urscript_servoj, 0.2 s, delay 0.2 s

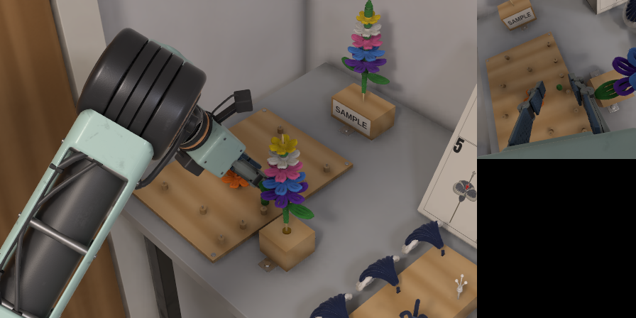R joints 22 47 42 102 89 -47 105, 665 0 61, 51 -29 -81, -49 -87 0, 53. Torso joints 307. Base. Camera -152 -437 919, 65 38 -66, 46 -89 -6
servoj([0.3814, 0.8148, 0.7413, 1.7803, 1.5599, -0.8132, 1.8274])
rq_move(158)
set_torso([0.307])
set_base([0.000, 0.000, 0.0000])

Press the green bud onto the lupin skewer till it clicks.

servoj([0.3731, 0.8359, 0.7242, 1.7791, 1.5303, -0.8045, 1.8532])
rq_move(206)
